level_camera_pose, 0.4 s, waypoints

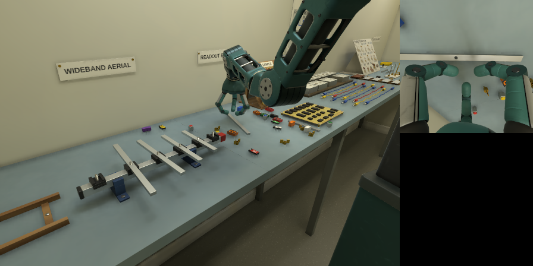R 133 328 859, 0 100 0, -25 0 -97, 31, tips 0 -25 137, 21 12 137, -20 12 136. Base. Camera 368, 0 44 90, 100 0 0
R533582465500600500475500403031t500500500i500500500m500500500 B500500500

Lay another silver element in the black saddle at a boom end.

R534583466500600500474500404032t500500501i500499500
